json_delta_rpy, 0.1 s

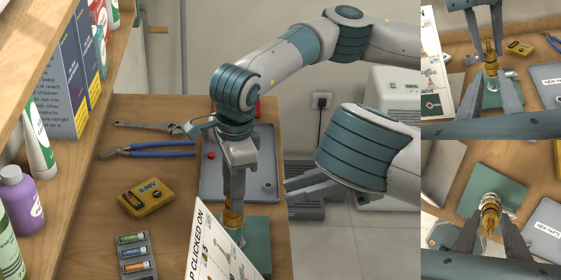R 676 61 989, 0 0 -100, 45 -89 0, 38. L 566 45 1010, 90 14 -42, 16 -99 0, 26. Base. Camera 554 853 1775, 16 -76 -62, -98 -20 -1

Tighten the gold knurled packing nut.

{"right": {"rotation": {"roll": 0.1, "pitch": 0.0, "yaw": 1.2}}}
